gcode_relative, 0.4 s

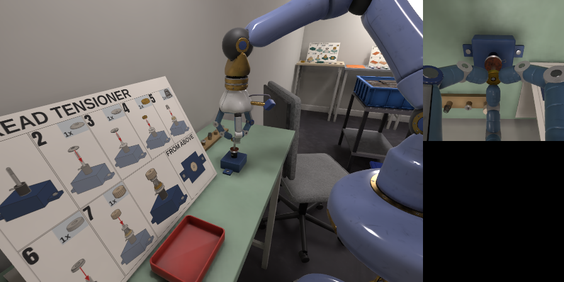R 461 -127 86, 0 0 -100, 74 67 0, 15, tips 0 -16 132, 14 8 132, -13 7 132. Base. Camera 438 436 357, 14 -89 -44, -99 -15 -1

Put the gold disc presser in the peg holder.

G91 G1 X0.0 Y0.3 Z5.6 A0.0 B0.0 C0.0 S0.5
